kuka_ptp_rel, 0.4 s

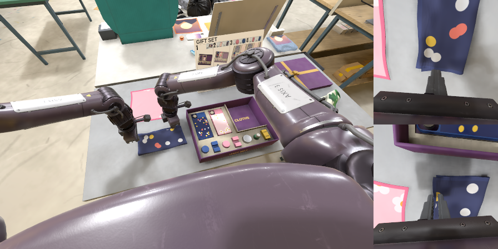R joints 81 9 -113 71 -63 0 53, 501 -33 36, 0 1 -100, -98 -18 0, 9. L joints 87 32 -118 94 -61 -4 61, 459 154 53, -1 0 -100, -100 0 1, 0. Torso joints 821. Base. Head -14 60. Camera 122 -15 695, 48 -12 -87, -24 -97 0

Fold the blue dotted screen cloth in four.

R: PTP_REL {A1 3.62, A2 0.56, A3 -3.66, A4 4.63, A5 2.06, A6 2.18, A7 -10.02}
R: GRIP(22.2)
L: PTP_REL {A1 0.39, A2 0.26, A3 0.14, A4 0.40, A5 -0.35, A6 0.17, A7 0.11}
SET_torso({t1 -3.2})
